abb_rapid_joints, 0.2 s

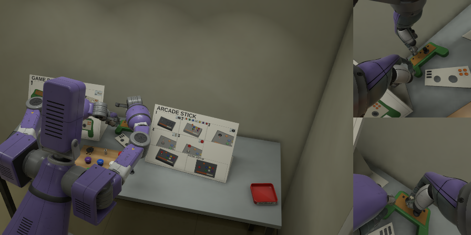R joints 119 1 -79 43 -103 55 -160, 707 91 76, -9 19 -98, 91 42 0, 1, tips 16 34 124, 16 55 125, 7 45 63, -10 43 56. L joints 125 37 -92 102 55 -82 78, 599 122 64, -5 4 -100, -98 -19 4, 0, tips 32 -78 94, 29 -110 122, 5 -41 64, -10 -38 59. Torso joints 291. Base. Camera -601 -822 1400, 70 33 -64, 46 -89 4
T_ROB_R: MoveAbsJ [119.3,1.2,-78.7,43.4,-102.6,54.9,-159.7], vmax, fine, tool0;
T_ROB_R: g_MoveTo 1.0;
T_ROB_R: Set_thumb [15.6,34.0,123.7];
T_ROB_R: Set_index [16.2,55.2,125.0];
T_ROB_R: Set_middle [6.6,44.8,62.8];
T_ROB_R: Set_ring [-10.3,43.0,56.2];
T_ROB_L: MoveAbsJ [124.7,37.3,-92.1,102.2,55.0,-82.2,77.9], vmax, fine, tool0;
T_ROB_L: g_MoveTo 0.0;
T_ROB_L: Set_thumb [32.4,-77.7,94.5];
T_ROB_L: Set_index [28.9,-109.6,121.5];
T_ROB_L: Set_middle [5.2,-40.7,64.3];
T_ROB_L: Set_ring [-9.8,-37.7,58.7];
Set_torso [290.7];
Set_base [0.0,0.0,0.0];

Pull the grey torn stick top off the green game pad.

T_ROB_R: MoveAbsJ [119.3,1.8,-78.8,44.6,-102.9,55.1,-158.9], vmax, fine, tool0;
T_ROB_R: g_MoveTo 0.0;
T_ROB_R: Set_thumb [17.1,46.2,119.7];
T_ROB_R: Set_index [18.2,42.8,120.4];
T_ROB_R: Set_middle [6.6,44.8,62.6];
T_ROB_R: Set_ring [-10.3,42.4,56.5];
T_ROB_L: Set_thumb [33.2,-77.8,95.0];
T_ROB_L: Set_middle [5.2,-40.7,64.2];
T_ROB_L: Set_ring [-9.8,-37.8,59.5];
